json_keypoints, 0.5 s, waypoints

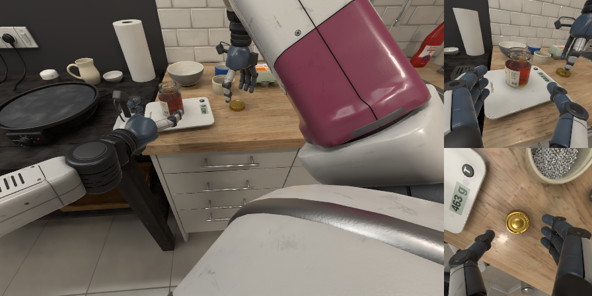R 531 -530 60, 0 0 -100, 1 -100 0, 82, tips 0 -51 145, 23 49 147, 0 49 147, -23 49 147. L 610 -269 76, 50 -85 -16, -86 -51 1, 104, tips 0 62 145, 23 -60 147, 0 -60 147, -23 -60 147. Camera 194 -61 361, 47 -54 -70, -75 -66 0
{"right": {"points": [531.6, -529.8, 179.8, 530.4, -479.2, 59.7, 531.9, -580.9, 59.8], "thumb": [0.0, -50.8, 144.8], "index": [23.0, 48.6, 146.8], "middle": [0.0, 48.6, 146.8], "ring": [-23.0, 48.9, 146.7]}, "left": {"points": [549.9, -166.8, 95.2, 556.8, -300.6, 77.3, 663.5, -237.2, 75.7], "thumb": [0.0, 61.7, 145.1], "index": [23.0, -60.1, 147.1], "middle": [0.0, -60.1, 147.1], "ring": [-23.0, -60.1, 147.1]}}

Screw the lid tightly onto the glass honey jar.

{"right": {"points": [531.8, -530.7, 179.1, 530.7, -479.9, 59.1, 532.0, -581.8, 59.2], "thumb": [0.0, -50.9, 144.9], "index": [23.0, 49.4, 146.6], "middle": [0.0, 48.9, 146.8], "ring": [-23.0, 49.2, 146.7]}, "left": {"points": [553.7, -168.5, 87.4, 558.8, -302.8, 72.1, 667.0, -240.7, 71.9], "thumb": [0.0, 62.1, 144.9], "index": [23.0, -60.4, 147.0], "middle": [0.0, -60.4, 147.0], "ring": [-23.0, -60.4, 147.0]}}
